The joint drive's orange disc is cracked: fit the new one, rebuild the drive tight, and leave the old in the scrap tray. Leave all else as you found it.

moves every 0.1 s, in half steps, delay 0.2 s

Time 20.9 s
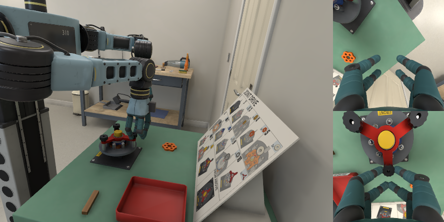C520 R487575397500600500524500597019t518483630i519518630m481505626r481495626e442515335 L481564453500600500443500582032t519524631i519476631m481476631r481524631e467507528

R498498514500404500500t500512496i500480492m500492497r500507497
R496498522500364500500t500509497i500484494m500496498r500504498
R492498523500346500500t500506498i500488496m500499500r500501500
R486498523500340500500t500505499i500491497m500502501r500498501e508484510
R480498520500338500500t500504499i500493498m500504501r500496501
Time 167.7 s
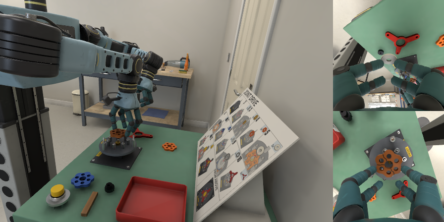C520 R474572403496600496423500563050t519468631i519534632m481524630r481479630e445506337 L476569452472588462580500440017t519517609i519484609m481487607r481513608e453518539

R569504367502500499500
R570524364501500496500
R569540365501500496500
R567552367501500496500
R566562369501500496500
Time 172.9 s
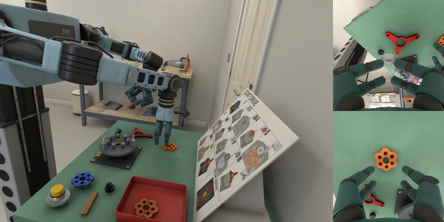C520 R508588420499600500489500401057t519464631i519536631m481536631r481464631e452516371 L476569452472588462580500440017t519517609i519484609m481487607r481513608e453517539

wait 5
R497498497
hold
hold
R497498497
hold
hold
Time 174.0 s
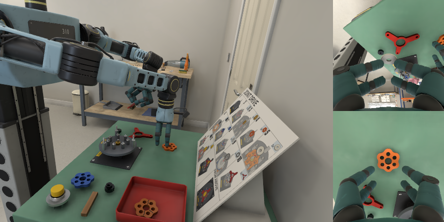C520 R508589421500600500492500400057t519464631i519536631m481536631r481464631e452516371 L476569452472588462580500440017t519517609i519484609m481487607r481513608e453517539

hold
R496506499
R496514499499500502500
R496524499
R498528499
R498528499
R498524499
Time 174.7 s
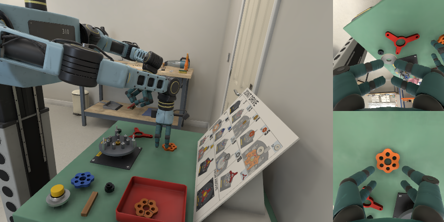C520 R508591421499600500492500400057t519464631i519536631m481536631r481464631e452517372 L476569452472588462580500440017t519517609i519484609m481487607r481513608e453517539

R497518497
R497510497
hold
hold
hold
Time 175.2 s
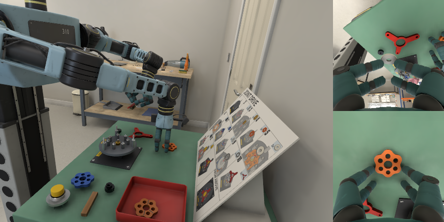C520 R508595421500600500492500400057t519464631i519536631m481536631r481464631e451519374 L476569452472588462580500440017t519517609i519484609m481487607r481513608e453517539

Rt500510500i500495500m500495500r500505500
Rt500505500
Rt500505500r500505500
Rt500499500i500500501m500495500r500505500
Rm500495500r500505500 L499498498
Rt500501500i500499500m500499500r500501500
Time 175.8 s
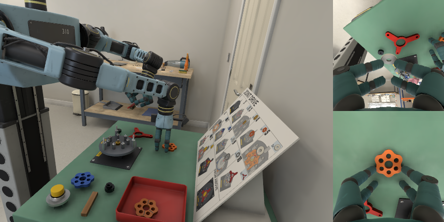C520 R508595421500600500492500400052t519467631i519534631m481532631r481468631e451519374 L476569452472588462580500440017t519517609i519484609m481487607r481513608e453517539

Rt500505499i500494499m500497499r500504499
hold
Rm500496499
Rr500502500
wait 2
R496498499
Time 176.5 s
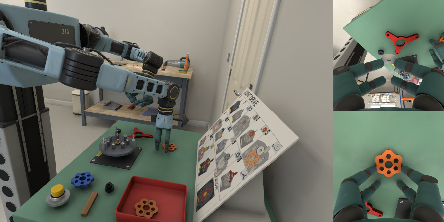C520 R508595421500600500492500400051t519467631i519534631m481526630r481474630e451519374 L476569452472588462580500440017t519517609i519484609m481487607r481513608e453517539

R496496499
R496492499
R496486499500502500500
R490470497500514500500
R480454497500532500500
R462434496500566500500
R441420495500598500500
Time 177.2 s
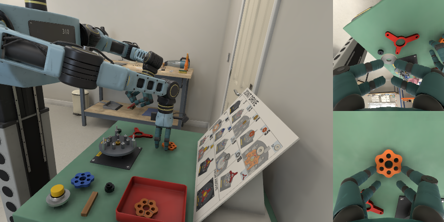C520 R508593421500600500488500401051t519467631i519534631m481526630r481474631e451519373 L476569452472588462580500440017t519517609i519484609m481487607r481513608e453517539

R421410487502622501500
R409408477502636501500
R401412467501642502500
R399422460499644502500
R395440451499644504500
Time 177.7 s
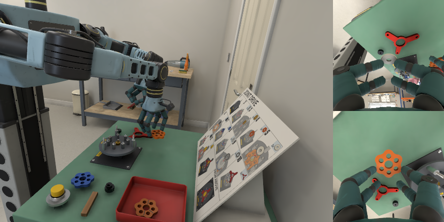C520 R496577419501600501427501431050t519468631i519534631m481526630r481474631e452511358 L476569452472588462580500440017t519517609i519484609m481487607r481513608e453517539

R394462447499644504500
R407500444501642504500e468492425
R427536449501636504500e472510443 Le502500501
R455554461501610504500e480524466
R478554475499580502500e488528482
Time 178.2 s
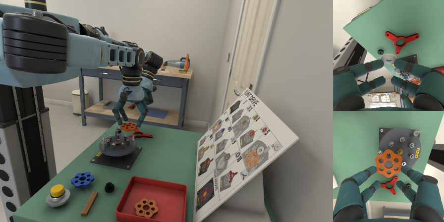C520 R476569410502600500402501521050t519468631i519534631m481526630r481474631e447505341 L476569452472588462580500440017t519517609i519484609m481487607r481513608e453518539

R491538487499546502500e495520495
R497522495
hold
hold
hold
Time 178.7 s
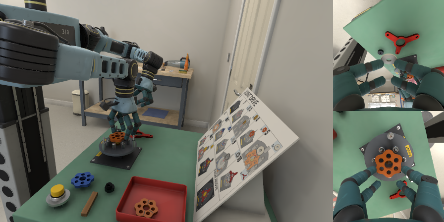C520 R473577406500600500422500562050t519468631i519534631m481526630r481474631e444509336 L476569452472588462580500440017t519517609i519484609m481487607r481513608e453517539

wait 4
R498500499494502507500
R500502500491502512500
R499506502491502512500
R499510502494500509500
R498510499
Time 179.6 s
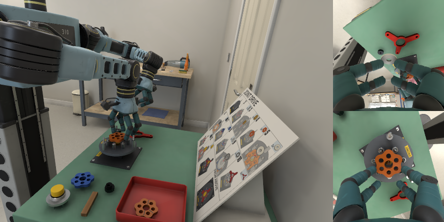C520 R473578406496600497422499563050t519468631i519534631m481526630r481474631e445509337 L476569452472588462580500440017t519517609i519484609m481487607r481513608e453517539

R499512498
R499512498
R498514499
R498514499
R498514499
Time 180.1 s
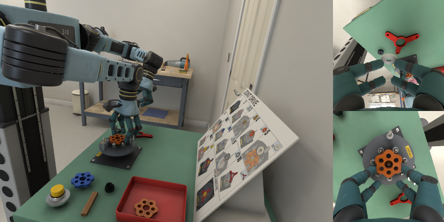C520 R473580406493600495422498563050t519468631i519534631m481526630r481474631e446510340 L476569452472588462580500440017t519517609i519484609m481487607r481513608e453517539

R498512499
R496510499
R497508497
R497508497
hold
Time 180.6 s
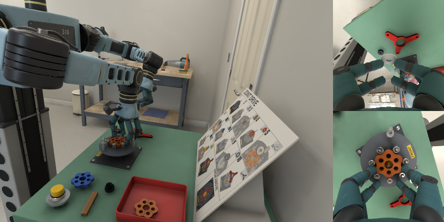C520 R473583406493600495422498563050t519468631i519534631m481526630r481474631e446511340 L476569452472588462580500440017t519517609i519484609m481487607r481513608e453517539

hold
hold
R498502499t500502500i500497500
R498504499t500499500i500499500
Rt500498500i500502500m500502500r500498500
R498502499500500500500t500496500i500504500m500505500r500495500
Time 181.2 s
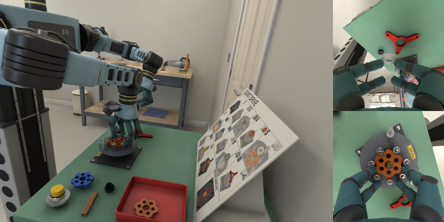C520 R473584406494600495422498563051t519467631i519534631m481526630r481475630e446512340 L476569452472588462580500440017t519517609i519484609m481487607r481513608e453517539

R498500499t500496500i500505500
R498496499t500498500i500502500m500504500r500495501
R499488498i500499500r500494501
R499478498r500495501 L497498495
R497468497m500505500r500493500 L494492484
